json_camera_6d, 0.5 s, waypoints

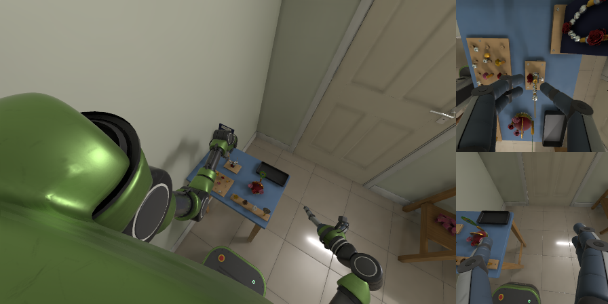R 393 263 727, 32 -22 92, 91 34 -23, 126, tips 0 -75 146, 12 74 147, -12 74 147. L 4 12 1059, -6 56 83, 60 -64 48, 26, tips 0 22 145, 12 -21 147, -12 -21 147. Base. Head 32 56. Camera 1024, 0 -56 -83
{"right": {"position": [0.393, 0.263, 0.727], "rotation": [0.263, -0.916, -0.303, 0.912, 0.338, -0.232], "gripper": 0.126, "thumb": [0.000, -0.075, 0.146], "index": [0.012, 0.074, 0.147], "middle": [-0.012, 0.074, 0.147]}, "left": {"position": [0.004, 0.012, 1.059], "rotation": [-0.797, -0.528, 0.295, 0.601, -0.641, 0.477], "gripper": 0.026, "thumb": [0.000, 0.022, 0.145], "index": [0.012, -0.021, 0.147], "middle": [-0.012, -0.021, 0.147]}, "base": [0.000, 0.000, 0.000], "head": [0.567, 0.972]}

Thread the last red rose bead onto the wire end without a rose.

{"right": {"position": [0.392, 0.263, 0.726], "rotation": [0.262, -0.916, -0.304, 0.912, 0.338, -0.232], "gripper": 0.126, "thumb": [0.000, -0.075, 0.146], "index": [0.012, 0.074, 0.147], "middle": [-0.012, 0.074, 0.147]}, "left": {"position": [-0.018, 0.053, 1.007], "rotation": [-0.797, -0.471, 0.378, 0.604, -0.603, 0.522], "gripper": 0.026, "thumb": [0.000, 0.022, 0.145], "index": [0.012, -0.021, 0.147], "middle": [-0.012, -0.022, 0.147]}, "base": [0.000, 0.000, 0.000], "head": [0.566, 0.972]}
